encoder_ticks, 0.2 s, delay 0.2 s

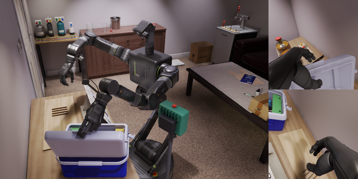R joints 129 52 -117 99 95 -66 37, 512 -262 1106, -14 -2 -99, 98 13 -14, 28, tips 15 25 125, 24 68 125, 6 68 126, -10 40 66, -21 39 59. L joints 82 18 -17 53 13 -83 58, 737 316 1179, 42 -32 -85, -66 -75 -4, 62, tips 15 -8 124, 23 -85 126, 6 -85 125, -10 -40 66, -22 -39 60. Torso joints 306. Base. Camera 1085 1053 1817, -58 -65 -49, -75 66 0
3510,2645,717,3173,3125,1294,2471,28,15,25,125,24,68,125,6,68,126,-10,40,66,-21,39,59,2983,2248,1849,2653,2194,1106,2712,62,15,-8,124,23,-85,126,6,-85,125,-10,-40,66,-22,-39,60,306,0,0,2048

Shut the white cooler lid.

3510,2645,718,3172,3125,1294,2471,28,15,25,125,24,68,125,6,68,126,-10,41,66,-21,39,59,2944,2241,1844,2786,2187,1013,2755,62,15,-8,125,23,-85,126,6,-85,126,-10,-40,66,-21,-39,59,307,0,0,2048
